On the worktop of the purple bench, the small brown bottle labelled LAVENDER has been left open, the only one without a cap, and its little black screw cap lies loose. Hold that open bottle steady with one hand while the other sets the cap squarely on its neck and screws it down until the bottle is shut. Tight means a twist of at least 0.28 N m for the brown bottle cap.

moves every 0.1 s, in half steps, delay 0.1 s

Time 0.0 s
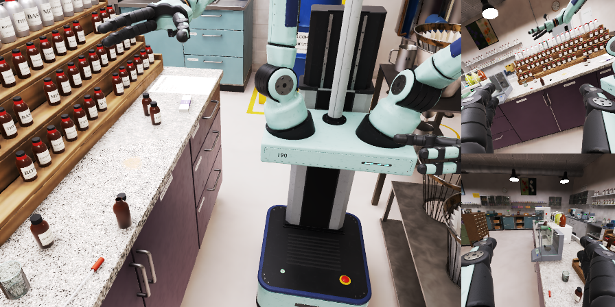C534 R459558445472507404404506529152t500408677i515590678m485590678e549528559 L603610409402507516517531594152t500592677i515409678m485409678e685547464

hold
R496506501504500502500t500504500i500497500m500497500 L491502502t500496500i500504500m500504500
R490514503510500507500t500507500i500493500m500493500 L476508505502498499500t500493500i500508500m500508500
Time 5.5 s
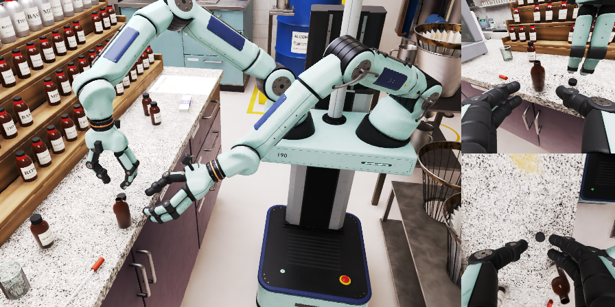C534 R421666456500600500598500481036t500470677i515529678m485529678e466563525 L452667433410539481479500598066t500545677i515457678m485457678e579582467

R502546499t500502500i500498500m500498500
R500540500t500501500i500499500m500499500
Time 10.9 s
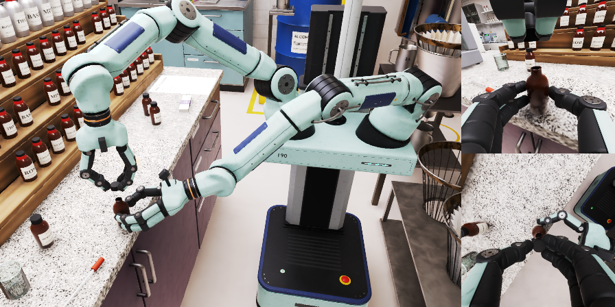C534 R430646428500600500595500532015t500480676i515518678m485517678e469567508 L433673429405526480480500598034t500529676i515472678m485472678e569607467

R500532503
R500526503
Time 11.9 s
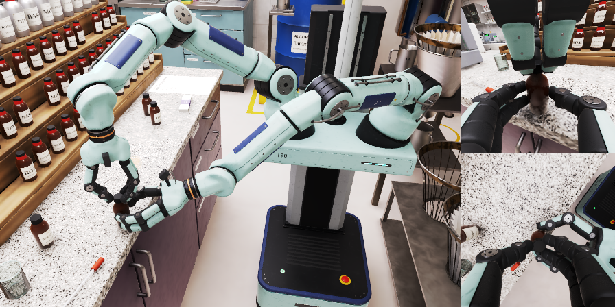C534 R430657429500600500595500532015t500480676i515518678m485517678e466570509 L433673429405526480480500598034t500529676i515472678m485472678e569607467

hold
hold
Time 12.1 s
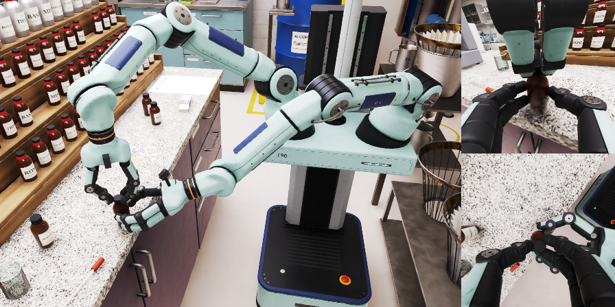C534 R430658429500600500595500532015t500480676i515517678m485517678e466570509 L433673429405526480480500598034t500529676i515472678m485472678e569607467

R500502500t500504499i500496499m500497499 Lt500485495i500512496m500513496
Rt500500501i500499500m500499500 Lt500480493i500516495m500516495
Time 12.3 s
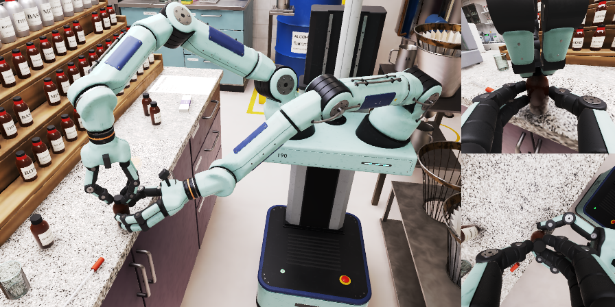C534 R430658429500600500595500532015t500480676i515517678m485517678e466570509 L433673429405526480480500598034t500529676i515472678m485472678e569607467

Rt500499500i500501500m500501500 Lt500479493
Li500516495m500516495
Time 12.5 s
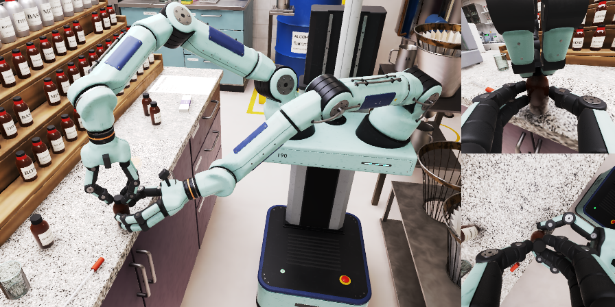C534 R430658429500600500595500532016t500479677i515518678m485517678e466570508 L433673429405526480480500598033t500528676i515473678m485472678e569607467

Rt500499499i500501500m500501500
Ri500502500m500502500
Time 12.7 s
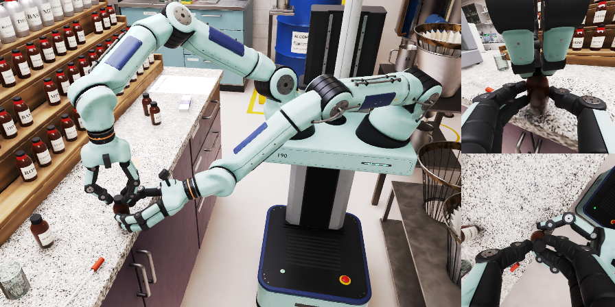C534 R430658429500600500595500532018t500478677i515519678m485518678e466570509 L433673429405526480480500598033t500528676i515473678m485472678e569607467

Rt500498500i500503500m500503500
hold
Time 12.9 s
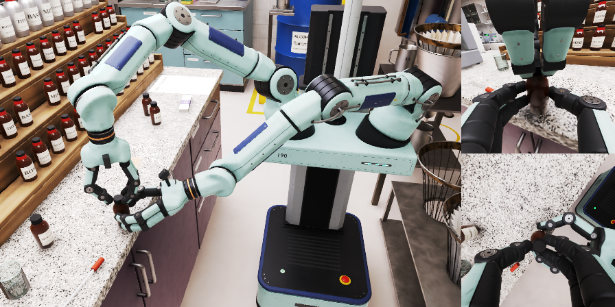C534 R430658429500600500595500532019t500478676i515519678m485519678e466570508 L433673429405526480480500598033t500528676i515473678m485472678e569607467

R500502497t500499500
hold
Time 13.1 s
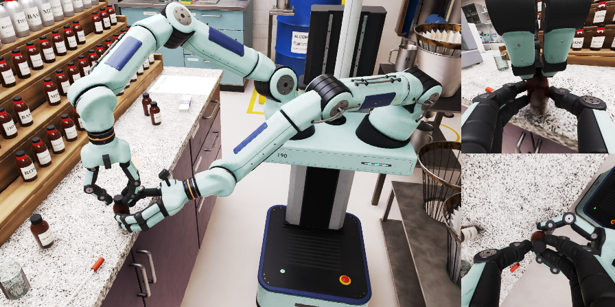C534 R430658429500600500595500532021t500477676i515521678m485521678e466571508 L433673429405526480480500598033t500528676i515473678m485472678e569607467

R499500496
R500498497m500501500
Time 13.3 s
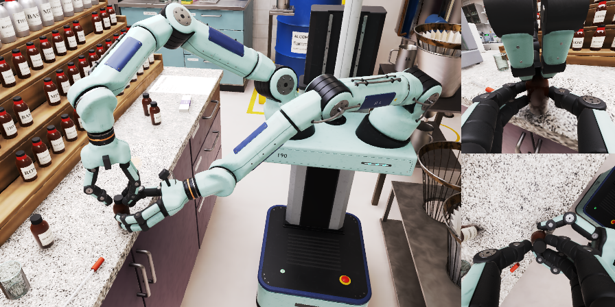C534 R430658428500600500595500532022t500477676i515522678m485521678e466571508 L433673429405526480480500598033t500528676i515473678m485472678e569607467

Rt500503500m500497500
Rt500504500m500496500 L500502500
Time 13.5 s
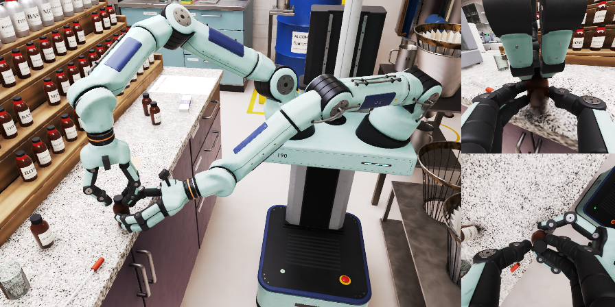C534 R430658428500600500595500532023t500477676i515522678m485521678e466571508 L433673429405526480480500598033t500528676i515473678m485472678e569607467

R500500500500502500500
R500500500500504500500t500504500m500496500 L501504502
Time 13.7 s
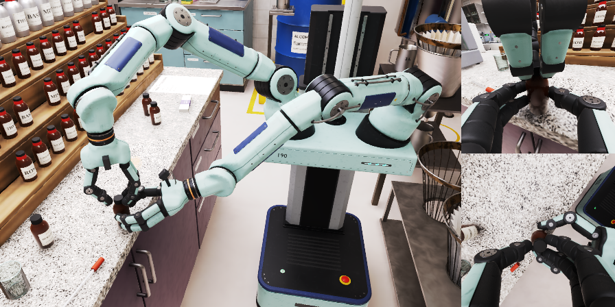C534 R430658428500600500595500532020t500479676i515522678m485520678e466571508 L433673429405526480480500598033t500528676i515473678m485472678e569607467

R500500500500506500500t500499500m500499500 L501506502
R500500500500510500500t500506498i500495499m500496499
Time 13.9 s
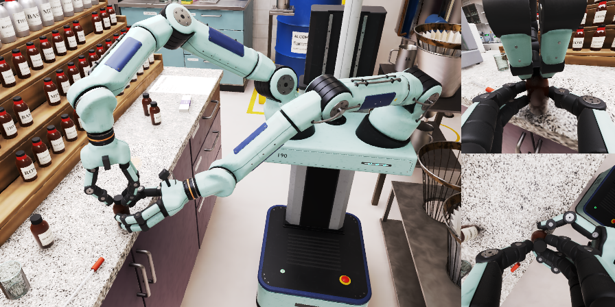C534 R430658428500600500595500530017t500480676i515522678m485518678e466571508 L433673429405526480480500598033t500528676i515473678m485472678e569607467

R500500500500516500500t500512495i500490497m500491496
R500500500500524500500t500517493i500487496m500487495
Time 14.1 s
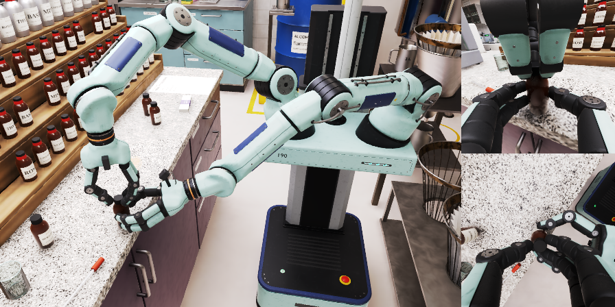C534 R430658428500600500596500528018t500480676i515522678m485518678e466571508 L433673429405525480480500598033t500528676i515473678m485472678e569608467

R498500501500542500500
R498500501500566500500t500512495i500490497m500491497
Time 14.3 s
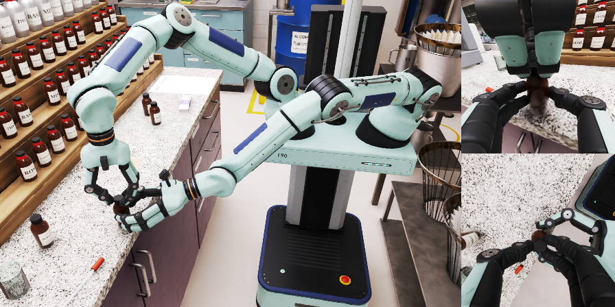C534 R430658428500600500598500519014t500482676i515520677m485516677e466571508 L433673429405525480480500598033t500528676i515473678m485472678e569607467

R498500501500582500500t500513495i500489496m500491497
R498500501500586500500t500515494i500488496m500489496e521480484
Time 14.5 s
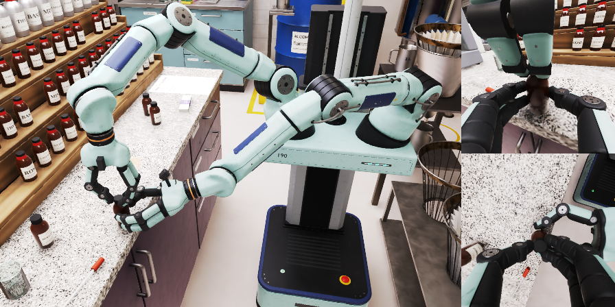C534 R430658428500600500600500496014t500482676i515520677m485516677e466570507 L433673429405525480480500598033t500528676i515473678m485472678e569607467

R500500503500588500500t500517493i500486495m500488495e533470474
R501500502500588500500t500518492i500485495m500487495
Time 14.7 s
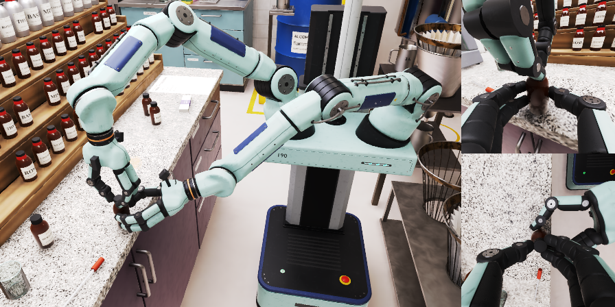C534 R429658429500600500594500465013t500482676i515520677m485516677e468568506 L433673429405525480480500598033t500528676i515473678m485472678e569607467

R500500503500586500500
R500500503500586500500
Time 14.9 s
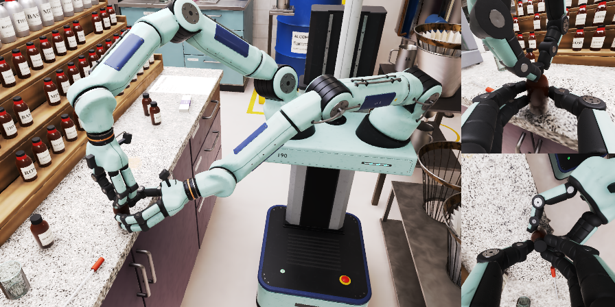C534 R429658429500600500577500437013t500482676i515520677m485516677e471566504 L433673429405525480480500598033t500528676i515473678m485472678e569608467

R501500502500586500500
R501500502500586500500
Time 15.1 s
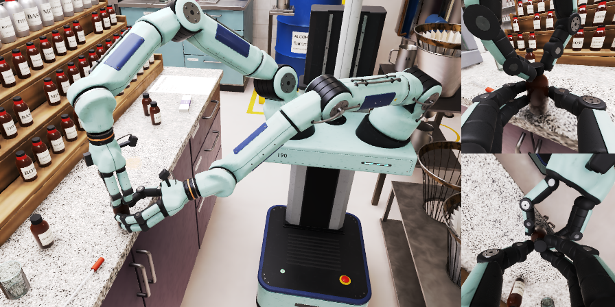C534 R429659429500600500554500416013t500482676i515520677m485515677e472565503 L433673429405525480480500598033t500528676i515473678m485472678e569608467

R501500502500586500500
R501500502501584502500
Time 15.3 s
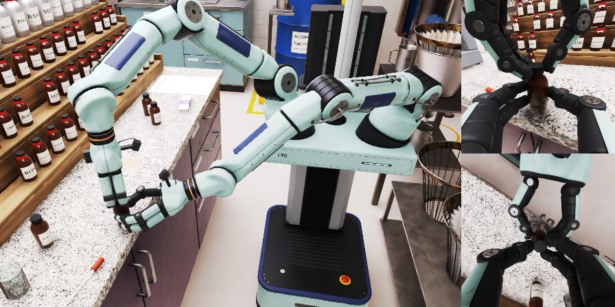C534 R430659429500600500524500403013t500482676i515520677m485515677e473564503 L433673429405525480480500598033t500528676i515473678m485472678e569608467

R501500502500584500500
R501500502500586500500
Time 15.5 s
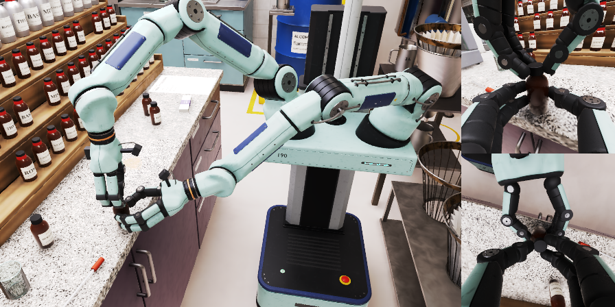C534 R430659430500600500493500400013t500482676i515520677m485515677e475563502 L433673429405525480480500598033t500528676i515473678m485472678e569608467

R501500502500586500500
R502500499500586500500
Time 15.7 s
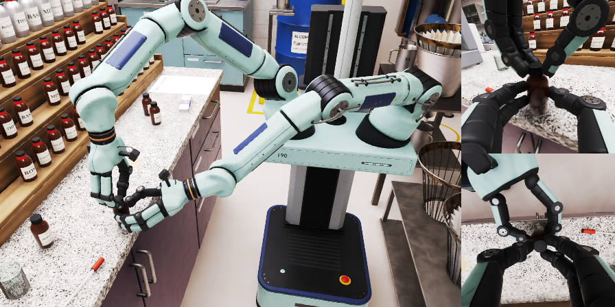C534 R430659430500600500462500407013t500482676i515520677m485515677e476562501 L432673429405525480480500598033t500528676i515473678m485472678e569608467

R502500499502586499500
R502500499502586499500
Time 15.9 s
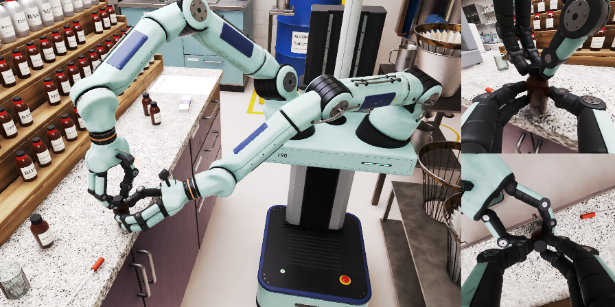C534 R430659430500600500435500424013t500482676i515520677m485515677e477561500 L432673429405525480480500598033t500528676i515473678m485472678e569608467

R502500499500586500500e506496495
R502500499500588500500
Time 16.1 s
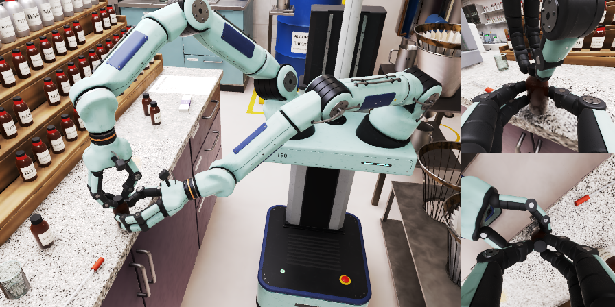C534 R430659430500600500415500448013t500482676i515520677m485515677e478561499 L432673429405525480480500598033t500528676i515473678m485472678e569608467

R502500499500590500500
R503500498501590502500
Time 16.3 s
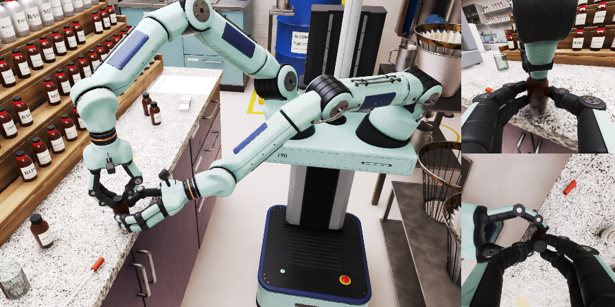C534 R431659430500600500402500478013t500482676i515520677m485515677e479561499 L432673429405525480480500598033t500528676i515473678m485472678e569608467

R502500499501588502500
R500500497500588500500
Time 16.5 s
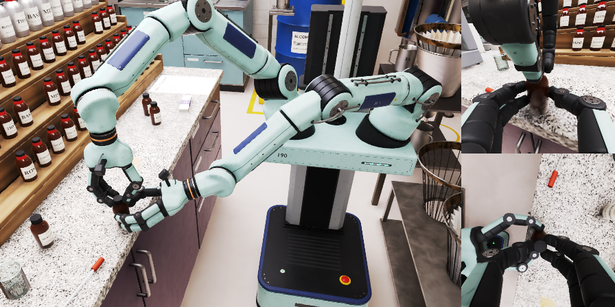C534 R431659429500600500401500511013t500482676i515520677m485515677e480560497 L432673429405525480480500598033t500528676i515473678m485472678e569608467

R500500497500590500500
R500500497500590500500
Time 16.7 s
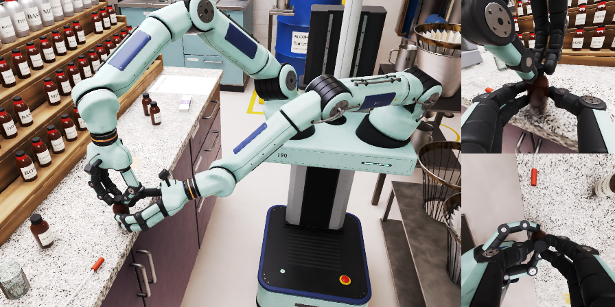C534 R431659429500600500410500543013t500482676i515520677m485515677e482560496 L432673429405525480480500598033t500528676i515473678m485472678e569608467

R500500497500588500500e505500491
R499500498500588500500
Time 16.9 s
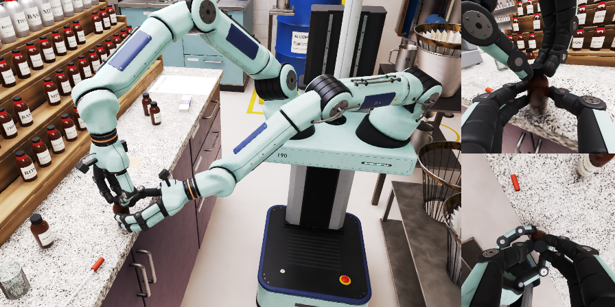C534 R431659429500600500429500570013t500482676i515520677m485515677e483559494 L432673429405525480480500598033t500528676i515473678m485472678e569607467

R499500498500590500500
R499500498500588500500
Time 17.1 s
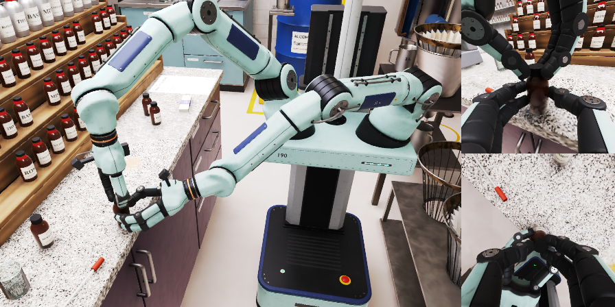C534 R431659429500600500455500589013t500482676i515519677m485515677e484559494 L432673430405525481480501598033t500528676i515473678m485472678e569607467

R499500498500576500500
R499500498500562500500
